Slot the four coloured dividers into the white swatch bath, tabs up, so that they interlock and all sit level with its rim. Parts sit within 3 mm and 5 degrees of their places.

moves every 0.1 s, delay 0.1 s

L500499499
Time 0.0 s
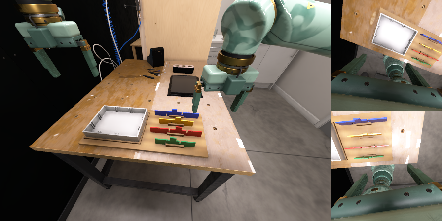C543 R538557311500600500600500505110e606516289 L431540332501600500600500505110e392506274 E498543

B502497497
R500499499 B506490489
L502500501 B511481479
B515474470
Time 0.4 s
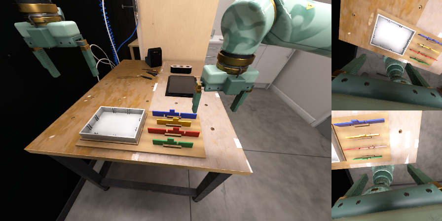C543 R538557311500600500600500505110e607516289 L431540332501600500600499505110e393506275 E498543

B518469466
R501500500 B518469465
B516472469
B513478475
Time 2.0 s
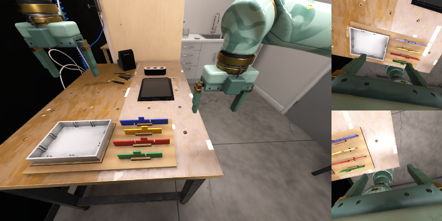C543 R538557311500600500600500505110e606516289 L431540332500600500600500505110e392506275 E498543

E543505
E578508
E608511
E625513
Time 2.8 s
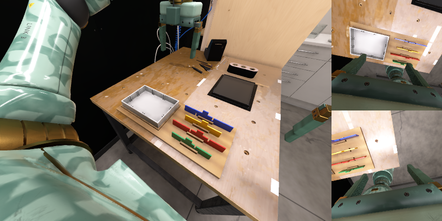C548 R585555263500600500575500434110e618514200 L522538352500600500575500434110e455504338 E541548

hold
hold
hold
hold
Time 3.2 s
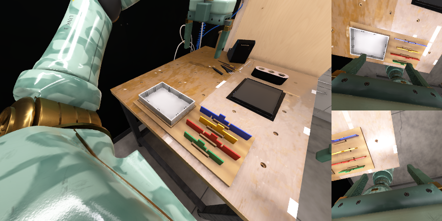C548 R587555257500600500570500429110e616514192 L531538351500600500570500429110e463504341 E546548

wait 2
R504499495500502500500 L501508496500503500485
R509500488500505500500 L503518491500509500470
R521500475500510500500 L508531481500519500500
R532500462500516500500 L512540471500527500484
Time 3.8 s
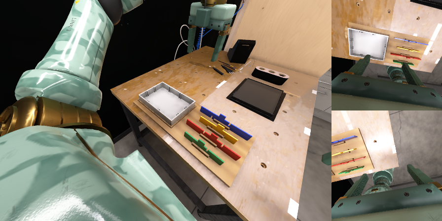C548 R590555254500600500567500425110e617515185 L532543348500600500563500422080e464509343 E546548

R539499454500519500500 L514547465500533500500
R541499452500520500500 L515549464500536500485
R540500453499520500500 L515549464500536500500
R538500456499519500500 L515546463499536499485
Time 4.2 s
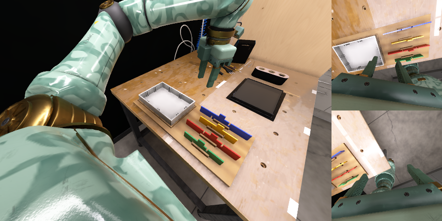C548 R607555235499600501543501410110e615520162 L539564334499600500518500402049e470522347 E546548

R528500467499514499500 L515541463499536499500
R517500479499509499500 L515536463500536500496e527535497
R508499490 L515530464500535500500
L515525465500534499500
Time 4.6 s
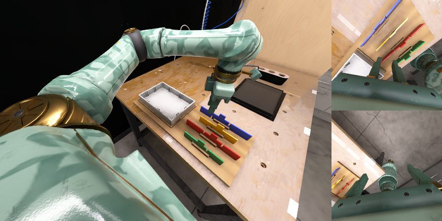C548 R618556223499600501526501403110e612522153 L545581318499600500464500407030e482537346 E546548

L512519470500530499500
L509513476500524500500
L505509486500514500500
L502506495
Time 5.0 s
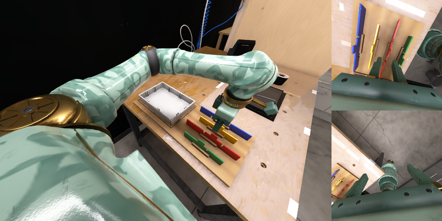C548 R618555223500600500526500403110e612522153 L551589306500600500430500429030e490544343 E546548

L500503499
L500501500500500500500
hold
hold
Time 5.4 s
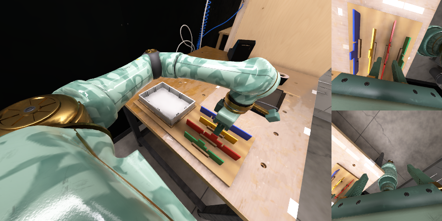C548 R618555223500600500526500403110e612522153 L551590305500600500428500430030e490545342 E546548

hold
hold
hold
L499499500
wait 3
L499502499
L498506498500499499500
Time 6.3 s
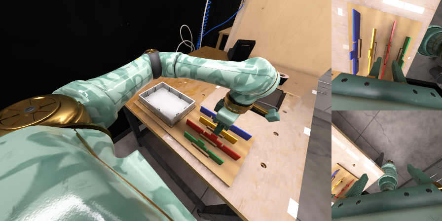C548 R618555223500600500526500403110e612522153 L551590305500600500429500430030e490545342 E546548

L498515498
L499523499499500500495
L500527499e498525497
L500527500500500500490
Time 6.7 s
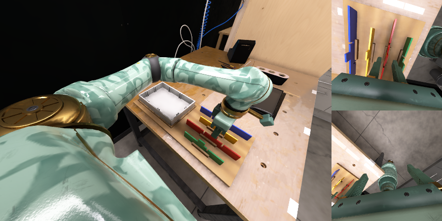C548 R618555223500600500526500403110e612522153 L550598305500600500429500430025e489552342 E546548

L499522500
L499515500
L499507499
hold
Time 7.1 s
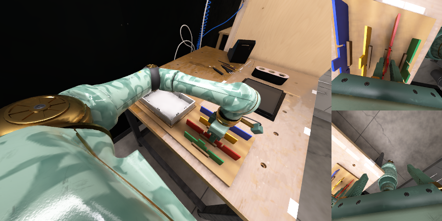C548 R618555223500600500526500403110e612522153 L550607305500600500429500429018e488557341 E546548

hold
L500500500500500500503
hold
L500500500500500500496
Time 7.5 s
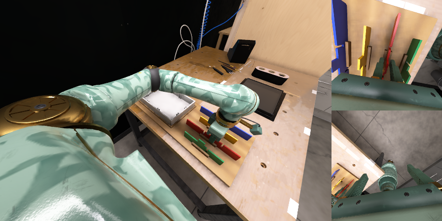C548 R618555223500600500526500403110e612522153 L550607305500600500429500429021e488558341 E546548

L500499500500500500479
hold
hold
hold
hold
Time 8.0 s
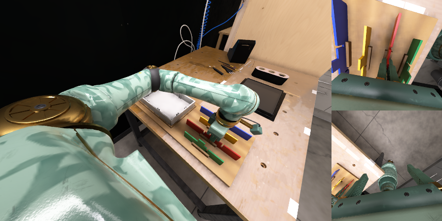C548 R618555223500600500526500403110e612522153 L550607305500600500429500429004e488558341 E546548

hold
L499494499
L499487499
L499473500
L499459501
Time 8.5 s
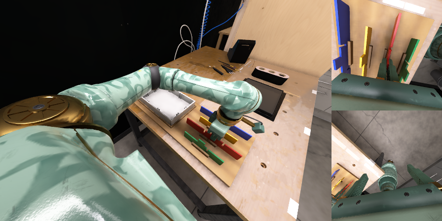C548 R618555223500600500526500403110e612522153 L550601305500600500429500429004e489553342 E546548

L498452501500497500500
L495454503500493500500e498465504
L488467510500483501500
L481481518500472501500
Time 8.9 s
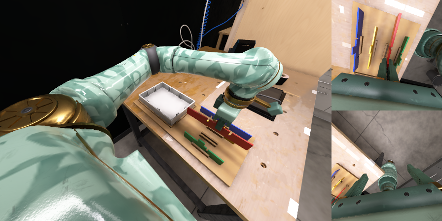C548 R618555223500600500526500403110e612522153 L548583307501600500439500421004e487538344 E546548

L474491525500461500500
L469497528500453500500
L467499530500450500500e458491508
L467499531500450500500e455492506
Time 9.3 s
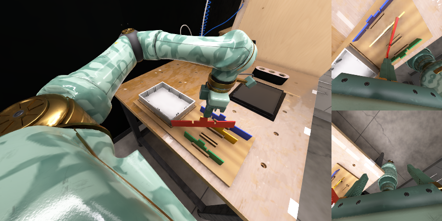C548 R618555223500600500526500403110e612522153 L536580319501600501501501400000e470531348 E546548

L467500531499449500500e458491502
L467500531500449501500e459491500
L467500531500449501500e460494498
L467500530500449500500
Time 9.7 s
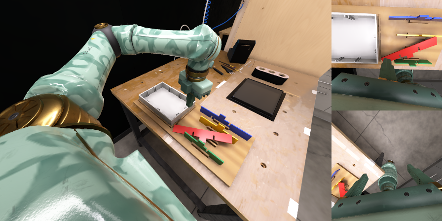C548 R618555222500600500526500403110e612522153 L521581332500600500570500429000e451528349 E546548

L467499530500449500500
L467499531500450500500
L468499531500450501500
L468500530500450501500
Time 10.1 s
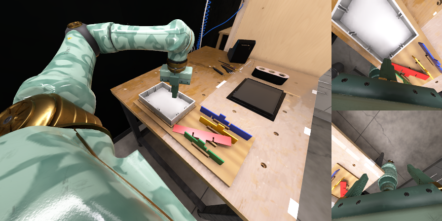C548 R618555222500600500526500403110e612522153 L507580345500600500600500497000e435528346 E546548

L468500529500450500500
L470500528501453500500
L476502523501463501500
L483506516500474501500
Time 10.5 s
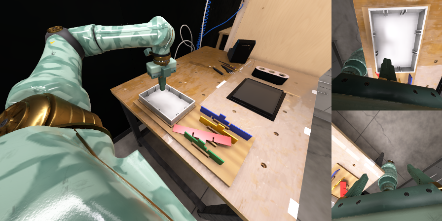C548 R618555222500600500526500403110e612522153 L495581357500600500580500560000e425530342 E546548

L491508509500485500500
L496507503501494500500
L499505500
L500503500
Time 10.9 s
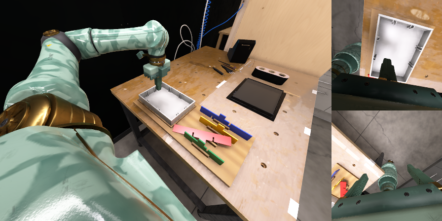C548 R618555222500600500526500403110e612522153 L492584359500600500571500571000e423531341 E546548

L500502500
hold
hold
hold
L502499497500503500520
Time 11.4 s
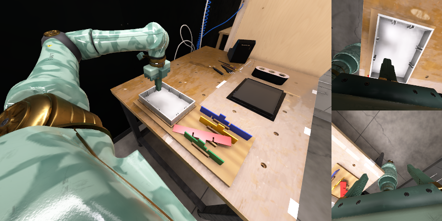C548 R618555222500600500526500403110e612522153 L492585359500600500571500571000e423532341 E546548

L506499494500508500540
L514500487500520499500
L522500479500532499521
L529500472500542499500
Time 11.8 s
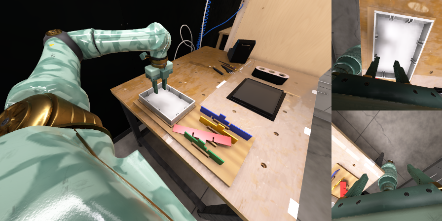C548 R618555222500600500526500403110e612522153 L496585355501600501584499554055e426531343 E546548

L534499467500548498500
L536500466501550498500
L536500466502551498500
L535499466502551498500
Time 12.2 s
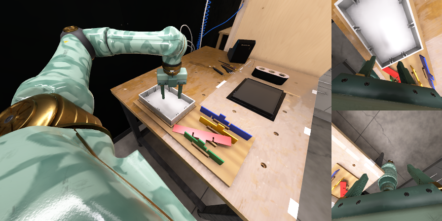C548 R618555222500600500526500403110e612522153 L511585342503600501599497485060e440530347 E546548

L535499466501551498500e539498506
L536500466502551498500
L536500467503551498500
L535500466503550498500
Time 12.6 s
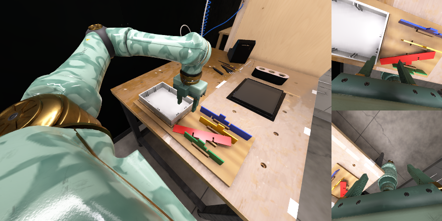C548 R618555223500600500526500403110e612522153 L527585327506600501560497420060e458530349 E546548

L535500467503550498500
L534502469503548497500
L530506472503543497500
L522511479502531498500
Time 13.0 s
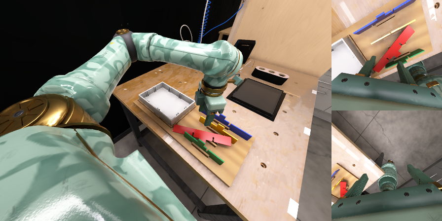C548 R618555223500600500526500403110e612522153 L542586313509600500491501400060e476535347 E546548

L513515487502519499500
L506515495501509499500
L501512499
L499507500
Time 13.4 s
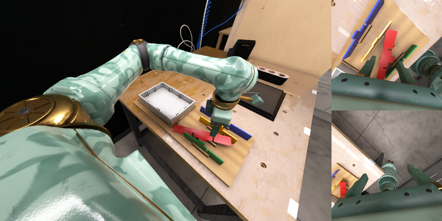C548 R618555223500600500526500403110e612522153 L547592309510600500466503406060e480540346 E546548

L499504500
hold
L500500500
hold
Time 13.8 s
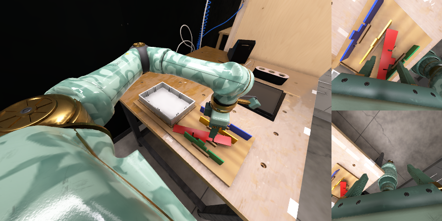C548 R618555223500600500526500403110e612522153 L547594309510599500467503406060e480541346 E546548

hold
L500500498502500500494
L501501497504499499491
L503507496507499498500
L504514496509499497500
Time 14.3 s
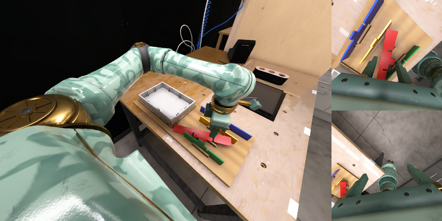C548 R618555223500600500526500403110e612522153 L548594308511599504468507406051e482541346 E546548

L505521497508499497500
L505524500505499498500e507519496
L503523501503499499500
L502520502
